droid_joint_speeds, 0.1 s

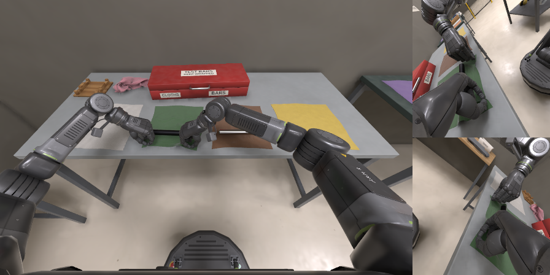R joints 68 16 -76 80 84 -59 -30, 470 66 872, 0 0 -100, 6 100 0, 0, tips 16 40 121, 17 53 121, 6 43 71, -10 40 63, -21 39 57. L joints 50 45 -43 80 93 -83 -67, 485 254 873, 0 0 -100, -4 100 0, 0, tips 16 -40 121, 17 -54 121, 6 -43 71, -10 -40 63, -21 -39 57. Torso joints 309. Base. Head 0 49. Camera 85 2 1396, 64 0 -77, 0 -100 0

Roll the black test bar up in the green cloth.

[0.00, -0.02, 0.00, -0.02, 0.00, 0.00, 0.00, 0.99, -0.018, -0.168, 0.056, -0.025, 0.155, 0.055, 0.000, 0.000, 0.053, 0.000, -0.001, 0.053, -0.006, -0.010, 0.042, 0.01, -0.02, -0.01, 0.01, -0.01, 0.00, 0.02, 1.00, 0.000, 0.000, 0.000, 0.000, 0.000, 0.000, 0.000, 0.000, 0.000, 0.000, 0.000, 0.000, 0.000, 0.000, 0.000, 0.000, 0.000, 0.000, 0.00, 0.00, 0.00]
